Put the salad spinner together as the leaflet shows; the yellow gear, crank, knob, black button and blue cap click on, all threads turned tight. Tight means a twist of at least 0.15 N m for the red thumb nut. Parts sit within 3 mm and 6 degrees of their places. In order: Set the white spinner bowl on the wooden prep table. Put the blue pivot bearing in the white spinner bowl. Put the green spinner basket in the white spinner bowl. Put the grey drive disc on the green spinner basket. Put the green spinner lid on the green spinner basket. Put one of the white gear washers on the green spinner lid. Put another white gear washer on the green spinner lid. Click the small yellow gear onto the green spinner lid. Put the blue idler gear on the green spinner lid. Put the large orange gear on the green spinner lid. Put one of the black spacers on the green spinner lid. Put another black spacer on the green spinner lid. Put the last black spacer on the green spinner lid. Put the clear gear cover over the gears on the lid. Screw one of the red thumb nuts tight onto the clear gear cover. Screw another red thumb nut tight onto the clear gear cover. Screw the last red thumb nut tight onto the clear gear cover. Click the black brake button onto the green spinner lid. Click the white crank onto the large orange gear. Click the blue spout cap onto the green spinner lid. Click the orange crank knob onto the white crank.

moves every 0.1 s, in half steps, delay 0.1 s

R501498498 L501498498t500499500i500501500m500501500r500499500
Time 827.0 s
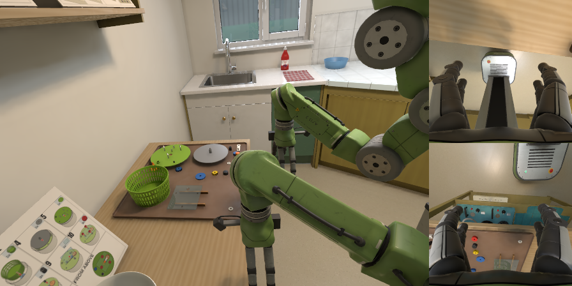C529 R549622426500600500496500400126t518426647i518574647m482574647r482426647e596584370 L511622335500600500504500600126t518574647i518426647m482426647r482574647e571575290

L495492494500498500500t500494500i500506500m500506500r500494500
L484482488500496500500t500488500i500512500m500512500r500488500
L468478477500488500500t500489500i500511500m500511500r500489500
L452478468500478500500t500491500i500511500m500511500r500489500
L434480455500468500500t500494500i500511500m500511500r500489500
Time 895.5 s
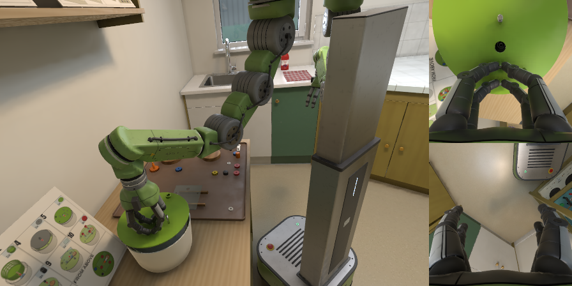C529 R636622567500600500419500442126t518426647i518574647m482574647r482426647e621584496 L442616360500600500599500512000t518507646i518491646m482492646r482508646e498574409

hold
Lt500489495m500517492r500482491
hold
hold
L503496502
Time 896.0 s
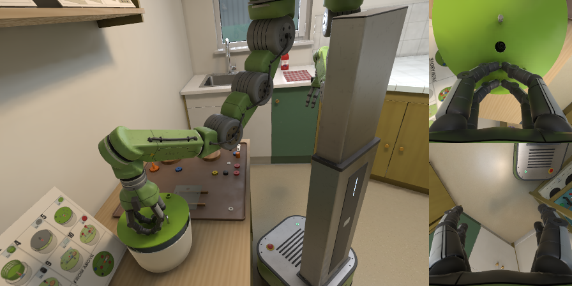C529 R636622567500600500419500442126t518426647i518574647m482574647r482426647e621584496 L442616360500600500599500512000t518507646i518491646m482492646r482508646e498574409

hold
L503496502
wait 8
L503500502
L503504502
L504508501
L503506500
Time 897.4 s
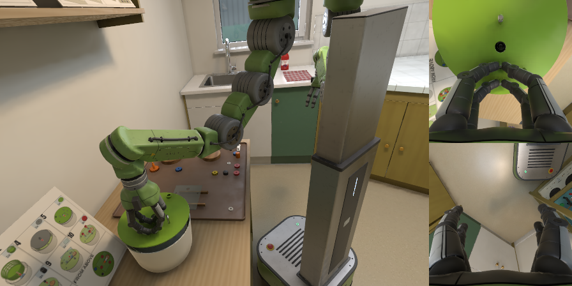C529 R636622567500600500419500442126t518426647i518574647m482574647r482426647e621584496 L442616361500600500599500512000t518507646i518491646m482492646r482508646e498574409

L503506500
L502506501
L503508502
L503506502i500518490m500516492
L503506502
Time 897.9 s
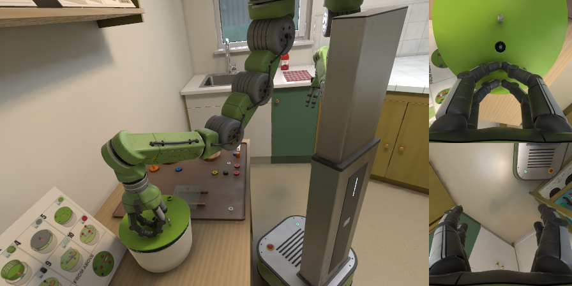C529 R636622567500600500419500442126t518426647i518574647m482574647r482426647e621584496 L442619361500600500599500512000t518507646i518491646m482492646r482508646e499575410

L502506501
L502508501
L502506501
L502506501
L502506501
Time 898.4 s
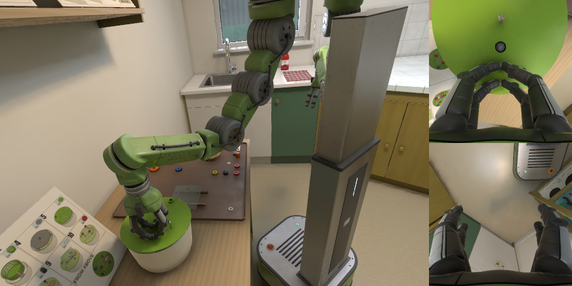C529 R636622567500600500419500442126t518426647i518574647m482574647r482426647e621584496 L442621361500600500599500512000t518507646i518492646m482492646r482508646e499576410

hold
hold
hold
L503500500t500493497i500510495m500509496r500490495
Lt500499500i500501500m500501500r500499500
L503498502t500501500i500499500m500499500r500501500
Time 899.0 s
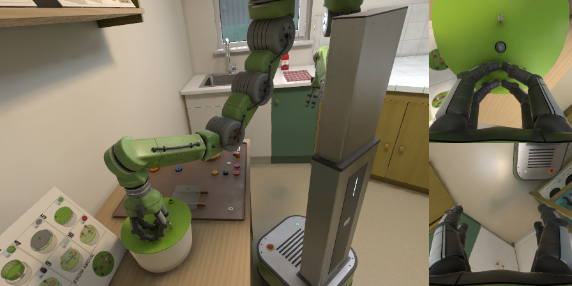C529 R636622567500600500419500442126t518426647i518574647m482574647r482426647e621584496 L442623361500600500599500512000t518507646i518491646m482492646r482508646e499576410

Lt500502500i500499500m500499500r500501500
Lt500502499i500499499m500499499r500502499
Lt500503499i500498499m500498499r500502499
Lt500507500i500493500m500493500r500507500
L502498501m500494501r500506501
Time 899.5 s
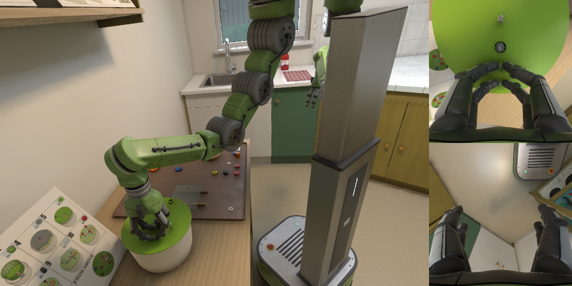C529 R636622567500600500419500442126t518426647i518574647m482574647r482426647e621584496 L442623361500600500599500512007t518511646i518488646m482489646r482511646e499576410

Li500496501
hold
L502492501
L502480501
L503462502
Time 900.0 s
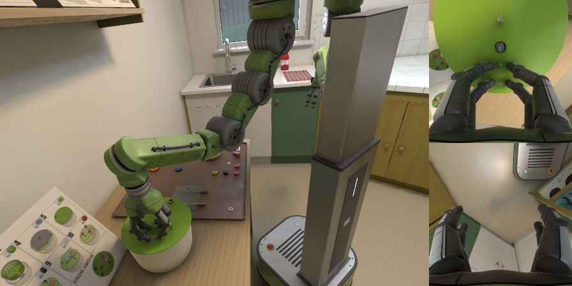C529 R636622567500600500419500442126t518426647i518574647m482574647r482426647e621584496 L442622361500600500599500512018t518517647i518483647m482483647r482517647e499576410

L510442507
L522442518500512500500t500503500i500498500m500497500r500503500
L542462538500536500500
L557486554501556498500
L566504560501564498500
